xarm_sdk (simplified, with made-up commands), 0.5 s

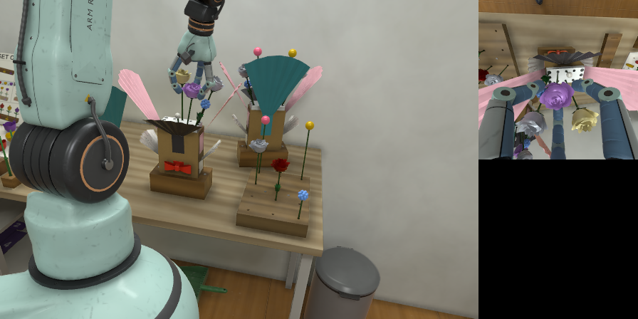R 351 -252 291, 20 9 -98, 84 50 21, 49, tips 0 -32 146, 28 16 147, -29 16 147. Base. Camera -524 -73 570, 83 -31 -47, -31 -95 7
arm.set_servo_cartesian([351.3, -252.2, 290.7, 167.7, 1.4, 120.4])
arm.set_gripper_position(295)
arm.move_thumb(0.0, -32.4, 146.4)
arm.move_index(28.3, 16.5, 146.9)
arm.move_middle(-28.6, 16.3, 146.5)
base.move(0.0, 0.0, 0.0)

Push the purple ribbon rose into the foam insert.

arm.set_servo_cartesian([351.9, -252.0, 289.3, 167.7, 1.5, 120.4])
arm.set_gripper_position(355)
arm.move_thumb(0.0, -38.4, 146.5)
arm.move_index(33.9, 19.7, 146.0)
arm.move_middle(-32.1, 19.0, 146.5)
